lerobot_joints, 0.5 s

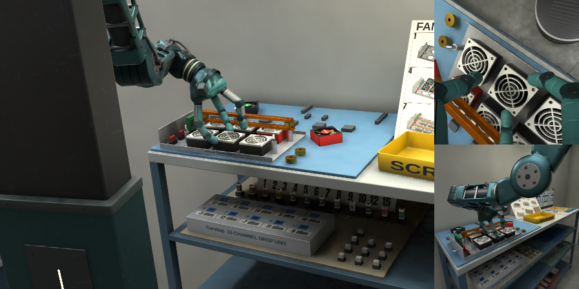R joints -11 23 65 -61 -109 -77, 467 -76 940, -8 -39 -92, 19 90 -40, 71, tips 0 -47 152, 37 21 153, -37 21 153. Torso joints 834. Base. Camera -895 -581 1444, 87 34 -35, 33 -94 -11
{"j1.pos": -10.6, "j2.pos": 23.0, "j3.pos": 64.9, "j4.pos": -61.0, "j5.pos": -108.9, "j6.pos": -77.1, "grip.pos": 48, "thumb_x.pos": 0.0, "thumb_y.pos": -46.7, "thumb_z.pos": 152.3, "index_x.pos": 36.5, "index_y.pos": 21.1, "index_z.pos": 152.8, "middle_x.pos": -37.1, "middle_y.pos": 21.4, "middle_z.pos": 153.5, "t1.pos": 833.8, "forward.pos": 0.0, "left.pos": 0.0, "turn_left.pos": 0.0}

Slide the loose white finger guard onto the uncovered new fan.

{"j1.pos": -10.6, "j2.pos": 23.1, "j3.pos": 64.5, "j4.pos": -60.9, "j5.pos": -108.7, "j6.pos": -76.9, "grip.pos": 54, "thumb_x.pos": 0.0, "thumb_y.pos": -46.3, "thumb_z.pos": 152.8, "index_x.pos": 42.1, "index_y.pos": 24.2, "index_z.pos": 152.8, "middle_x.pos": -42.4, "middle_y.pos": 24.3, "middle_z.pos": 153.5, "t1.pos": 833.8, "forward.pos": 0.0, "left.pos": 0.0, "turn_left.pos": 0.0}
